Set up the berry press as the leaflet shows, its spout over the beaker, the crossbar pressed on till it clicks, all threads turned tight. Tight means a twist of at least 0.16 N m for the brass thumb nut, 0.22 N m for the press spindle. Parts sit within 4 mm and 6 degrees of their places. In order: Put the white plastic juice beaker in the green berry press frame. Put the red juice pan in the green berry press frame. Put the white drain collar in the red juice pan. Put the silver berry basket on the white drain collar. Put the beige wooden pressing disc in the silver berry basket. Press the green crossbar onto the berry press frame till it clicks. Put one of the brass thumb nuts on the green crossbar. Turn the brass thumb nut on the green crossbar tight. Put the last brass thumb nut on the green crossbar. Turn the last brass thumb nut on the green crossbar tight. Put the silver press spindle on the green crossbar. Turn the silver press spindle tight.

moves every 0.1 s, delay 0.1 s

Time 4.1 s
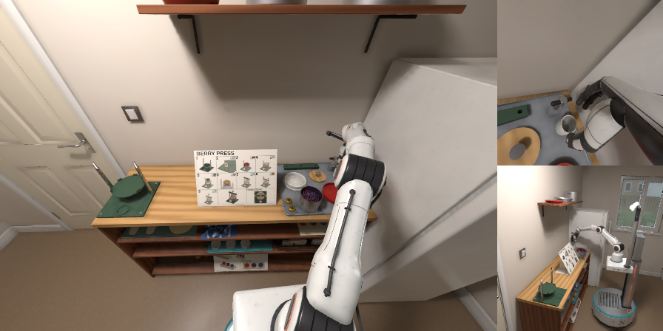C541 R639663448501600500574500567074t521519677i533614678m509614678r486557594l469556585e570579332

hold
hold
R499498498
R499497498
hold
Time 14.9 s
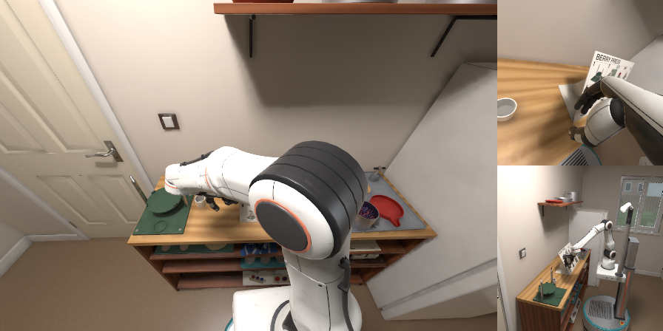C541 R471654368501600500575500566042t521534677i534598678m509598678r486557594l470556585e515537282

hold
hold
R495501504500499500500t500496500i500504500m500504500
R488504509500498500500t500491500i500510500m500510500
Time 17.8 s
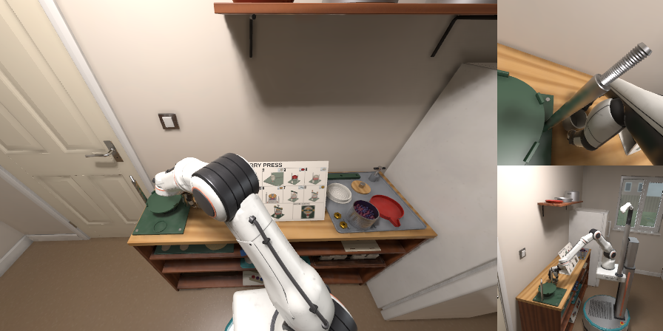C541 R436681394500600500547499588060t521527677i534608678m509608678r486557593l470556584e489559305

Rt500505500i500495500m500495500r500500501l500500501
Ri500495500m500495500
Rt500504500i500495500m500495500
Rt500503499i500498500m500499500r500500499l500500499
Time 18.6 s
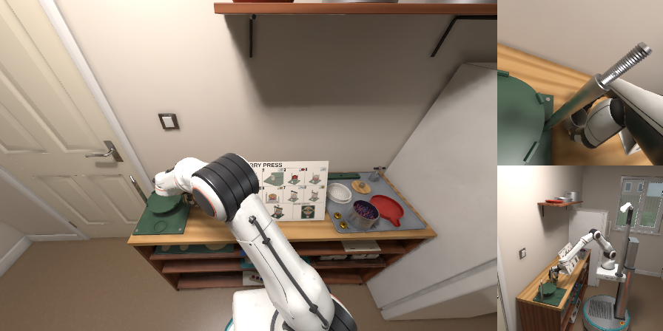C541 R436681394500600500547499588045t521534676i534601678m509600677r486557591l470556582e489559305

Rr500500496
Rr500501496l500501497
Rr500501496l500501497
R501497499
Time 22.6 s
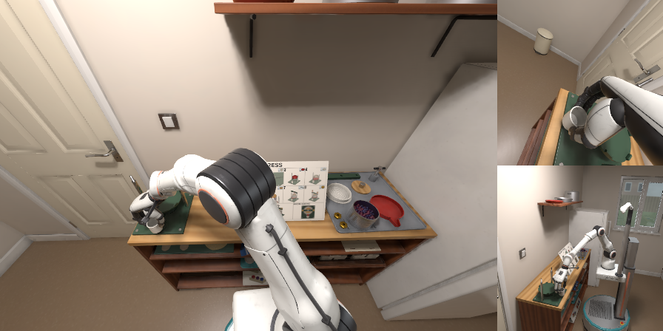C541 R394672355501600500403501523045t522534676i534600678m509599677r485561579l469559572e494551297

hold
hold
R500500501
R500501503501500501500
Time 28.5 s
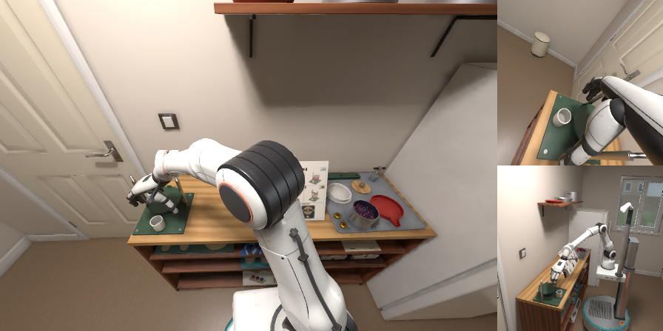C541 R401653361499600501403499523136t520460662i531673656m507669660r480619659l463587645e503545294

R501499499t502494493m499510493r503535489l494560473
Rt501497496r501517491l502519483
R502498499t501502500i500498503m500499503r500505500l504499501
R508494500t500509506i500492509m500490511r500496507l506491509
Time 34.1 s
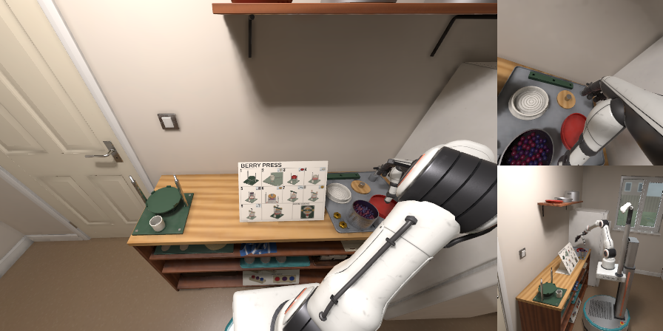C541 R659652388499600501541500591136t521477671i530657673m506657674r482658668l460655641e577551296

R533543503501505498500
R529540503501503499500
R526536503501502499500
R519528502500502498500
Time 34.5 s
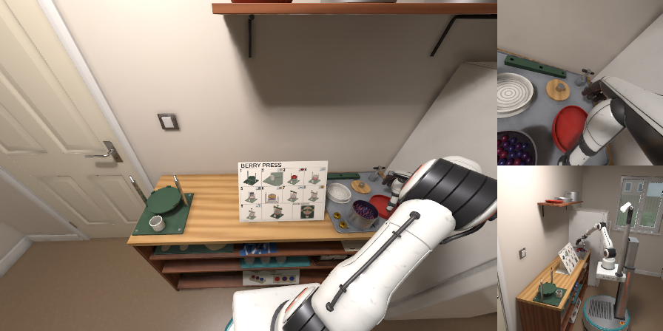C541 R674672389499600501547500588136t521477671i530657673m506657674r482658668l460655641e588563302

R510520501
R503510501
R500503500501500499500
hold
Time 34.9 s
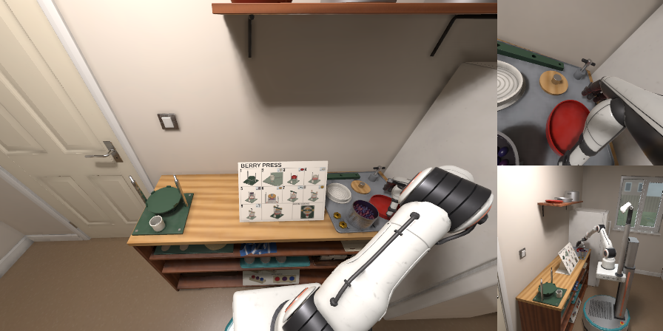C541 R677678390500600500548500588136t521477671i530657673m506657674r482658668l460655641e591567304

hold
hold
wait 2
R498498499
hold
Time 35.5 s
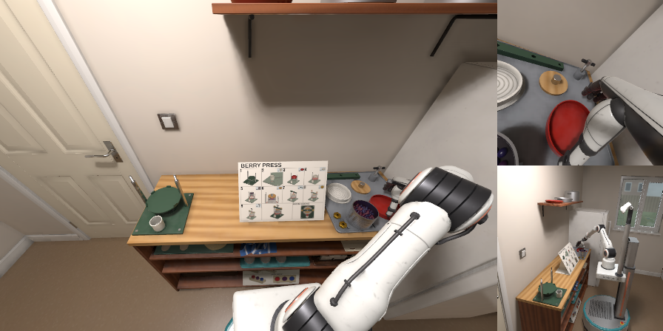C541 R677678390500600501548499588136t521477671i530657673m506657674r482658668l460655641e591566304

hold
hold
R500505498
R500511496500500499500
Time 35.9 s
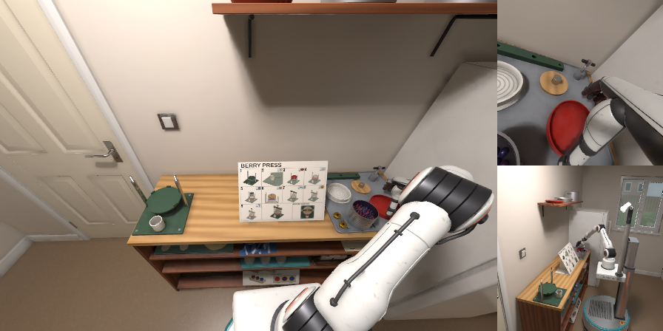C541 R677678390500600501548499588136t521477671i530657673m506657674r482658668l460655641e591567304

R500516496
R499516498t500503502i500496502m500497502r500497502l500497502
R499514498t500504501m500499500
R499509499t500512504i500492503m500497501
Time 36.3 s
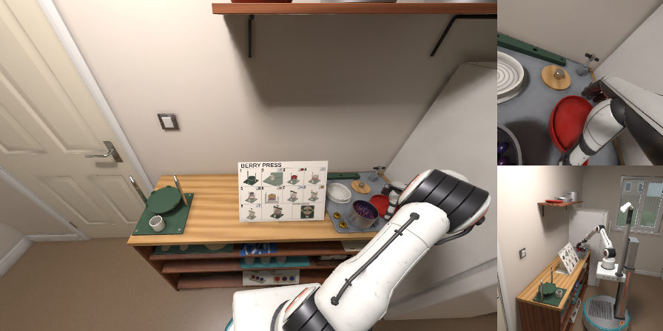C541 R677686388501600501548499588136t521479672i530654674m506655675r482655670l460652643e593569305

R499504499t500501500i500499500
Rm500499501r500499500
Rt500500499i500498501m500501500r500495502l500495503
Rt500510502i500493502m500498500r500494502
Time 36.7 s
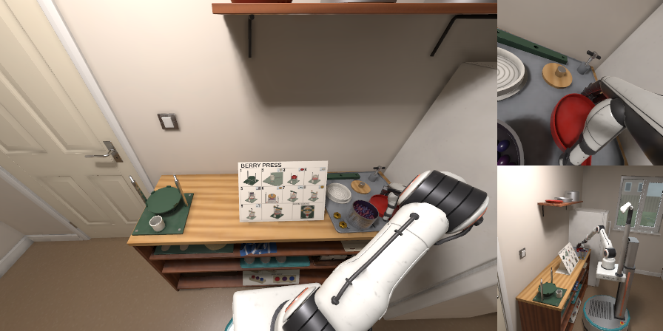C541 R677687388501600501548499588136t521481672i530652675m506654675r482653671l460651644e593570305

Rt500526505i500485504m500493500l500496503
Rt501542505i499477505m500489501r500498501
Rt501545504i499475505m500490501
Ri499474506m500490502
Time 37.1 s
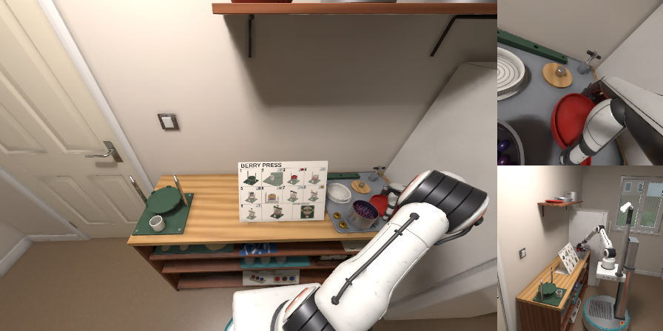C541 R677687388501600500548499588136t522486674i530650675m506651675r482649673l461645647e593570305

R500499501501499499500m500489502
Ri498472506
R500500500t501541503
hold
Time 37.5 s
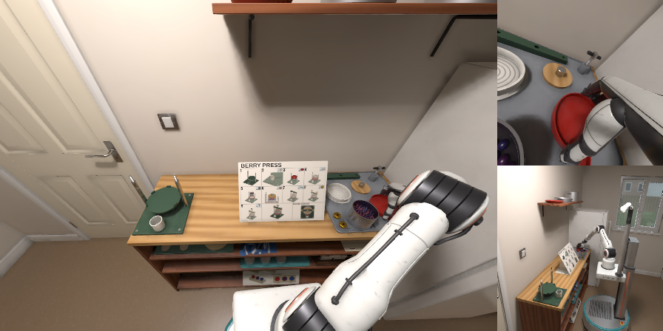C541 R677687388501600500548499588136t522488675i530652675m505652675r482649673l461645647e593570305

R499499500
R499492500
R499482501
R497467500
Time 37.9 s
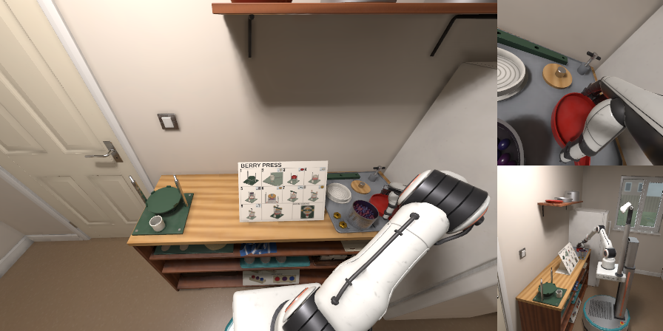C541 R677684388501600501547499588136t522488675i530653675m505653675r482649673l461645647e592568304

R491455499t499540503i498468507m501486502r500499500
R481452498
R471454498
R463459498r500493502
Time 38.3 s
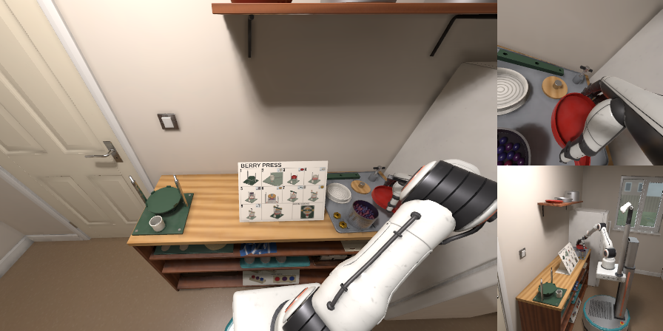C541 R670665388502600502548498588136t522488675i530653675m505653675r482649673l461645647e583556299

R458462497
R456465497
R455465496499499501500
R456466497
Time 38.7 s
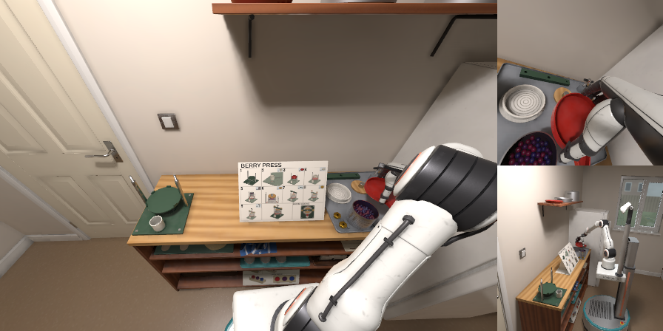C541 R649648387502600502547497588136t522487675i530652675m505652675r482647673l461645647e567544292

R456466497
R455466497t499540502m502486501r501496501
R454467497499499501500
R453468496
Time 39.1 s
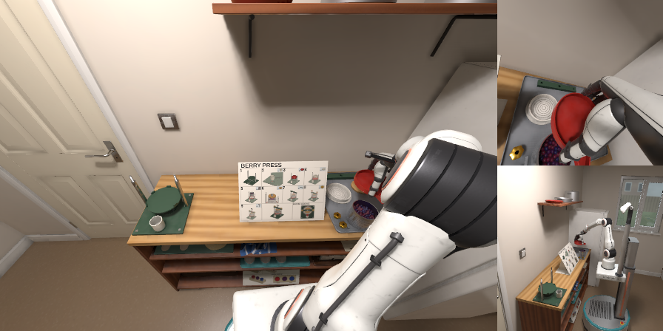C541 R629634386502600502547497588136t522488675i530653675m506653675r482647673l461645647e553537282

R453470496
R452472497499499501500
R451474497t498538503i498467507m501485502
R450475496
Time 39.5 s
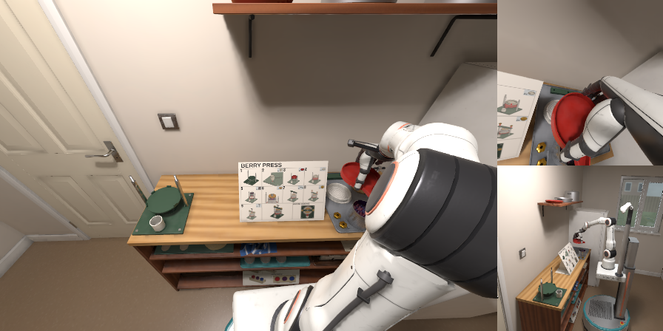C541 R611623385502600502547497588136t522488675i530653675m506653675r482647673l461645647e540533271

R450477496499499502500
R450478496
R449479496499499501500
R448480495
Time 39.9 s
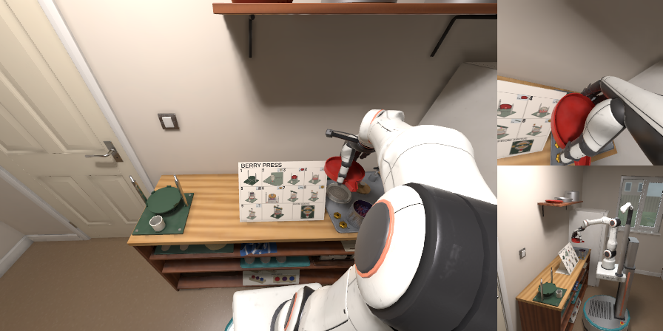C541 R586613383502600501546498589136t521487675i531652675m506652675r482647674l461645647e533533259

R448481496499499501500
R448483496
R448483496
R448484496500499501500
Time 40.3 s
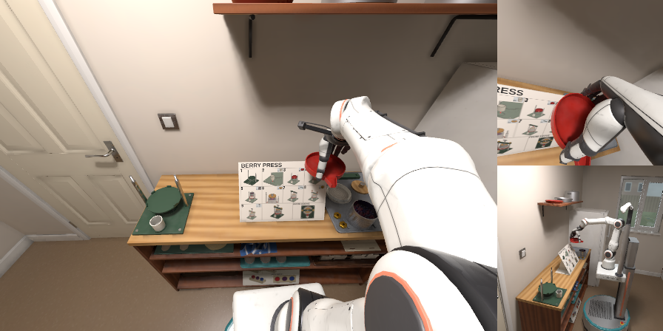C541 R567607381502600501546498589136t521487675i531652675m506652675r482647674l461645647e531534248

R447485496
R447486496499499502500
R446486496499498502500
R446487496
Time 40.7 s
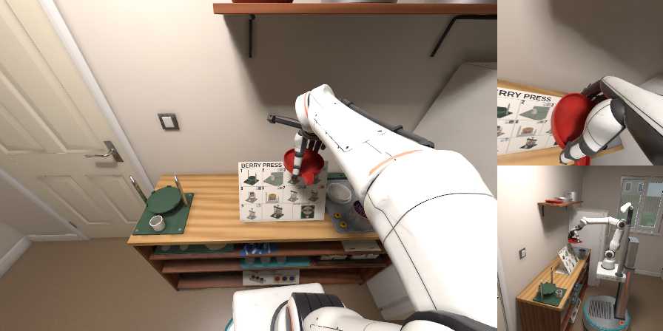C541 R540600379502600502544498590136t521487675i531652675m506652675r482647674l461645647e536535243

R447488496
R447488496
R447489496499499501500
R446489496t499538503i497467506m502486502
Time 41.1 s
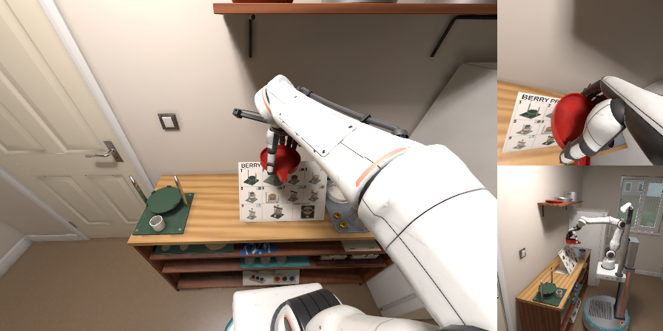C541 R520596378502600502544498590136t521487675i531652675m506652675r482647674l461645647e541535246

R446489496
R446489496
R447490496
R447490496499498501500
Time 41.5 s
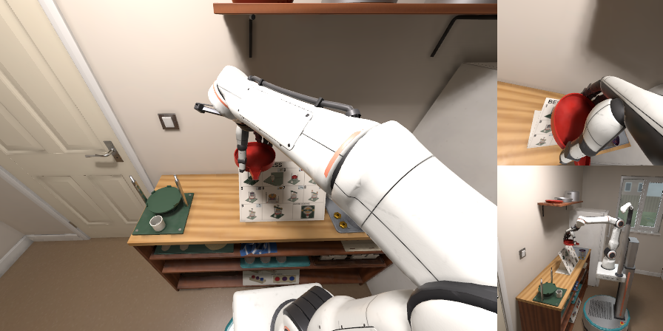C541 R497592376502600502544498590136t521487675i530651675m506652676r482646674l461645647e540533255

R446491496
R445492497
R446494498
R446495499499499502500
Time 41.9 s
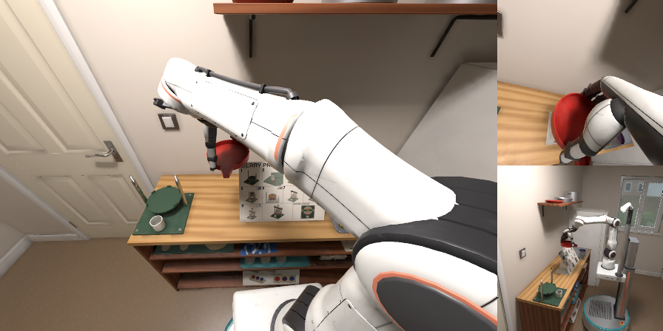C541 R470589374502600501543498590136t521487675i530651675m506652676r482646674l461645647e533533266

R446496499
R446498500
R447500500500499501500t500537503
R446503501
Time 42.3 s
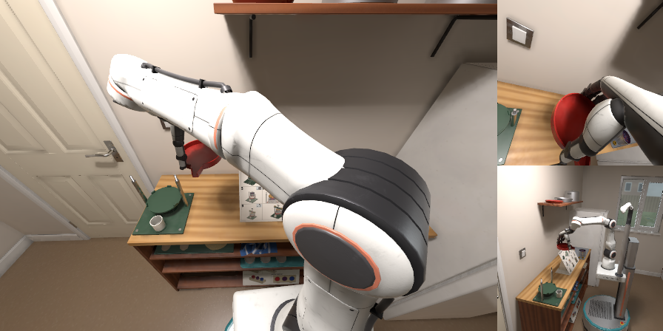C541 R449588374501600501542499591136t521487675i530651675m506652676r482646674l461645647e519535277

R446505502500499501500
R448510504
R450513506
R452519509500499502500
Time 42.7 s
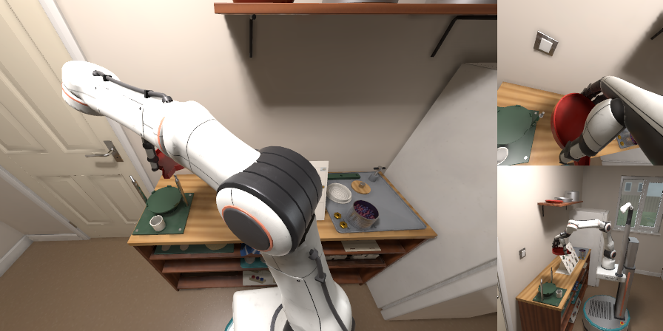C541 R425593376502600501542499591136t522487675i530651675m506652676r482646674l461645647e501543286

R455524511
R460530513
R463534515501499501500
R466536517
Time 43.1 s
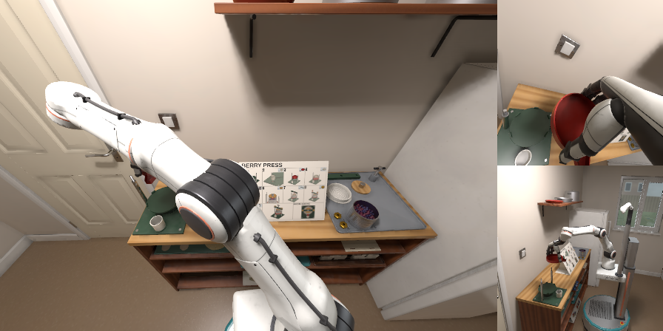C541 R407606381502600500541499591136t522487675i530651675m506652676r482646674l461645647e485556295

R467538516t499536503i496466506
R471540515
R475543513
R481546510
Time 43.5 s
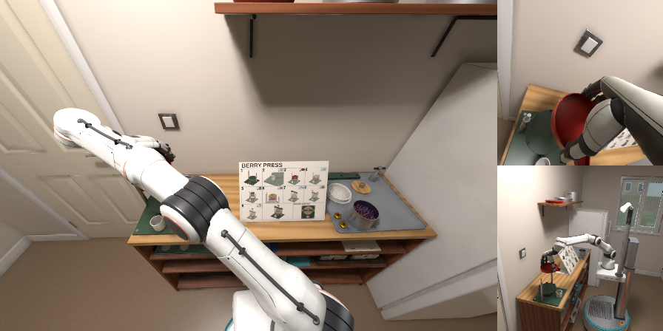C541 R393624388502600500540499591136t522487675i530651675m506652676r482646674l461645647e472573302

R487549506
R493551503
R498550501
R501549500
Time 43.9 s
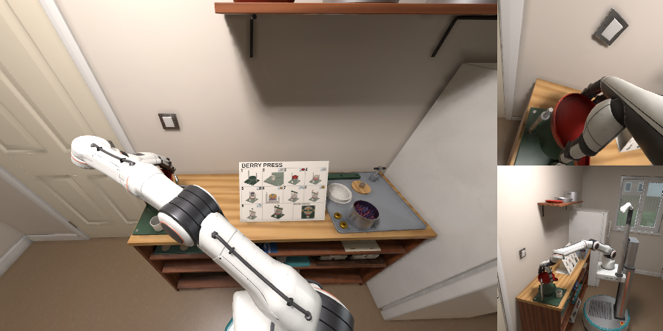C541 R389647390501600500540499592136t522487675i530651675m506652676r482646674l461645647e469580304

R502543500
R502532499
R502522499
R502510499
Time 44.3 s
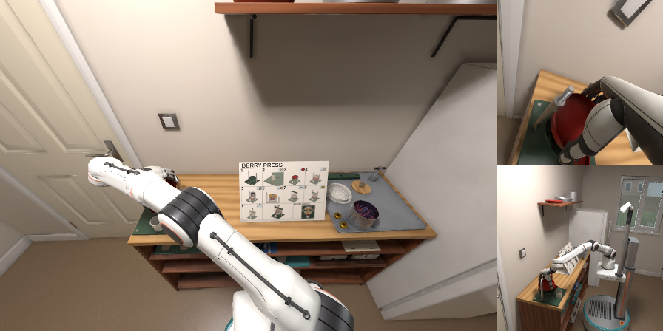C541 R389663390501600501540499592136t522487675i530651675m506652676r482646674l461645647e468582304

hold
hold
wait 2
R502498499
R503498498
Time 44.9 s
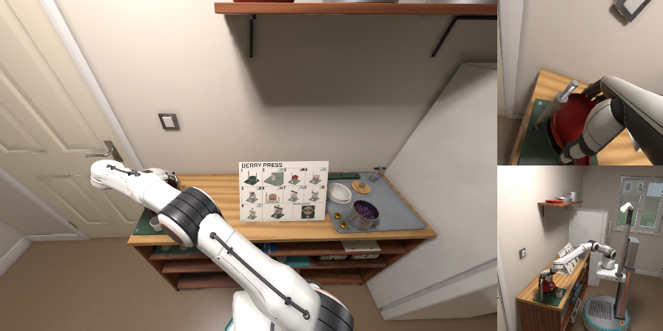C541 R389664390501600501540499591136t522487675i530651675m506652676r482646674l461645647e468581304

hold
hold
hold
R502499499499501500500
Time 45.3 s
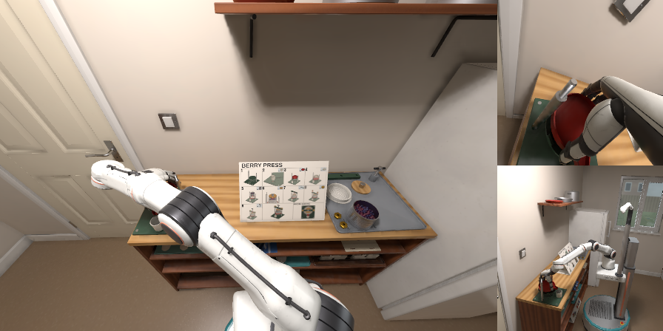C541 R390664390501600501540499592136t522487675i530651675m506652676r482646674l461645647e468581304

R503500499
R503501499498501499500
R503502498498502499500
R502503499t498535503i497465506r502496501
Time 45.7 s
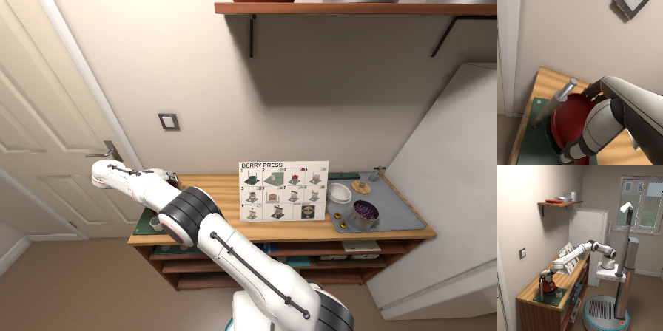C541 R390665389501600499542501591136t522487675i530651675m506652676r482646674l461645647e467583305

R501502499
R502502499
R502503499
R501503499
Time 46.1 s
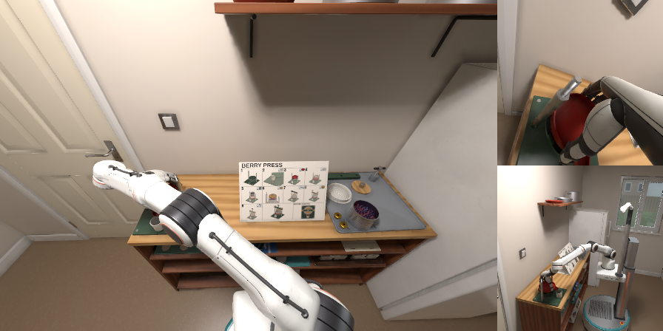C541 R390667389501600498543501590136t522486675i530651676m506651676r483646674l461645647e467584305

R501503499
R501502499
hold
R501498499500500500500
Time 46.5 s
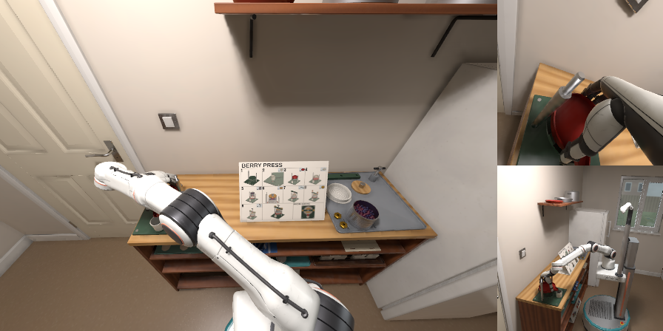C541 R390668389501600498543501590136t521486675i530651676m506651676r483646674l461645647e467584306

hold
hold
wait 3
R502498499501500500500t498532504i497469506m502488502r501497500
Rt499514503i498486504m501495501r500499500l500501500
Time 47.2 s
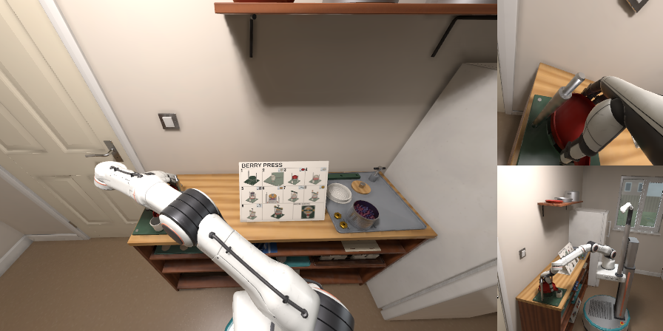C541 R390668389501600498543502590136t521486675i530651676m506651676r483646674l461645647e467584305

Rt500501500i500501500m500501500r500501500
R501498499t501500500i500502499m500502499r500502500
Rt501500500i500502498m500502498r500502499l500501499
Ri500501498m500502498r500502499l500502499
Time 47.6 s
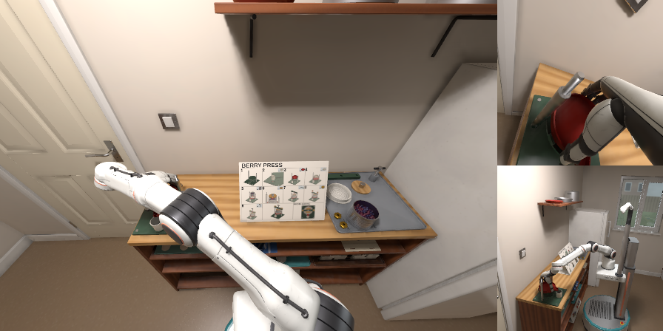C541 R390668389501600498543501590136t522484674i530653675m506653675r483647674l460645647e467584305

Rt500499500i500504497m500504497r500504498l500503498
Rt499490496i500507496m500507496r500507497l500508495
Rt499492496i500504498m500505498r500506497
Rt499496497i500501500m500501500r500504498
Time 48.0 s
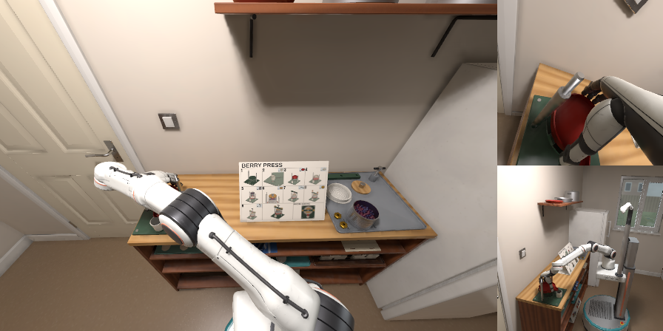C541 R390668389501600498543501590136t522478672i530658671m506659671r483653671l460651643e467584305

Rt500501500i500497502m500498502r500502499
Rm500496503
R501497499
R501489499
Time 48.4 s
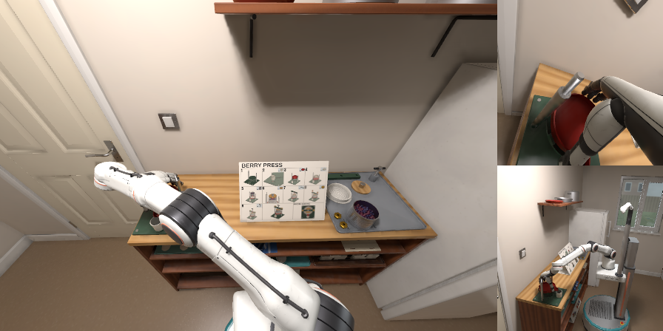C541 R390668389501600498543501590136t521477671i530656673m506656674r483656669l460654641e467584305

R502479499t500503501i500499501m500498501r500497502l500497502
R503467499t500508504i500493504m500492503r500492503l500492505
R507458500t500511505i500489505m500488503r500488503l500490506
R517454501t500510504i500488504m500489502r500488502l500491506
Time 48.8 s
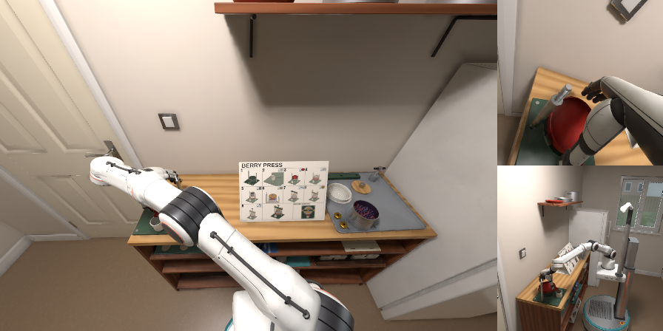C541 R391658389501600499543501590136t521481674i530652675m506651676r483650672l460648645e469579304

R528457502t500511502i500490502m500493501r500494500
R540464503500499500500t500508501i500493501m500494501r500495500l500496502
R547472504500498500500i500495500m500494500r500495500l500497502
R551479504500497499500i500499500m500499500l500498501
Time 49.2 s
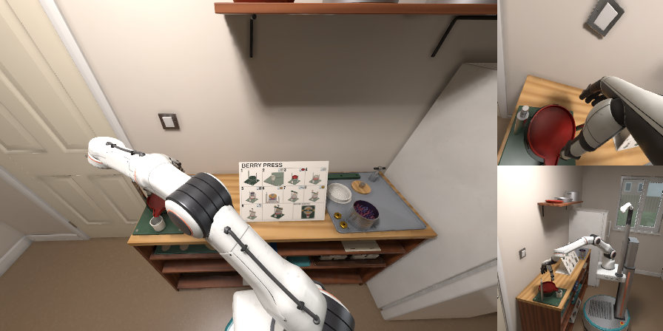C541 R407640391500600499541501591122t522495677i530638678m506639678r483639673l461638651e482561301

R553482504500496499500t500509501i500496501m500498500
R553484504500496499500t500500499i500499500m500498500
R553484504500495499500t500504500i500497500
R553484503500495500500t500513501i499492500m500495500
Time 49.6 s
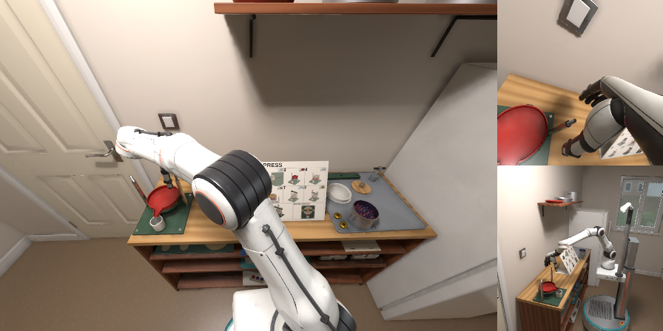C541 R427634393501600499535501594116t522499677i530635679m506637678r483637673l461638651e500547295

R552483504500495500500t500499500i500501500m500499500
R553484504500495499500m500501500
R552485504500495499500
R553485504500495499500
